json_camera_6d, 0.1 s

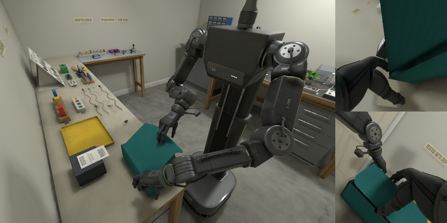R -3 115 666, -22 93 29, -61 10 -79, 75, tips 13 -4 104, 20 83 105, 5 83 105, -9 33 56, -18 32 50. L -79 293 566, -29 89 34, 88 39 -27, 75, tips 13 5 104, 20 -83 105, 5 -83 106, -8 -34 56, -18 -33 50. Base. Camera 627, 4 -82 -57
{"right": {"position": [-0.003, 0.115, 0.666], "rotation": [0.761, 0.353, -0.544, -0.609, 0.099, -0.787], "gripper": 0.075, "thumb": [0.013, -0.004, 0.104], "index": [0.020, 0.083, 0.105], "middle": [0.005, 0.083, 0.105], "ring": [-0.009, 0.033, 0.056], "little": [-0.018, 0.032, 0.050]}, "left": {"position": [-0.079, 0.293, 0.566], "rotation": [0.380, -0.221, 0.898, 0.878, 0.393, -0.274], "gripper": 0.075, "thumb": [0.013, 0.005, 0.104], "index": [0.020, -0.083, 0.105], "middle": [0.005, -0.083, 0.106], "ring": [-0.008, -0.034, 0.056], "little": [-0.018, -0.033, 0.050]}, "base": [0.000, 0.000, 0.000]}

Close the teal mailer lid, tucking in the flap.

{"right": {"position": [-0.004, 0.117, 0.664], "rotation": [0.761, 0.353, -0.544, -0.609, 0.101, -0.787], "gripper": 0.068, "thumb": [0.013, 0.002, 0.104], "index": [0.020, 0.082, 0.105], "middle": [0.006, 0.077, 0.105], "ring": [-0.009, 0.033, 0.056], "little": [-0.018, 0.033, 0.049]}, "left": {"position": [-0.076, 0.291, 0.568], "rotation": [0.387, -0.220, 0.895, 0.874, 0.397, -0.281], "gripper": 0.075, "thumb": [0.013, 0.005, 0.104], "index": [0.020, -0.082, 0.105], "middle": [0.005, -0.083, 0.106], "ring": [-0.008, -0.034, 0.056], "little": [-0.017, -0.033, 0.050]}, "base": [0.000, 0.000, 0.000]}
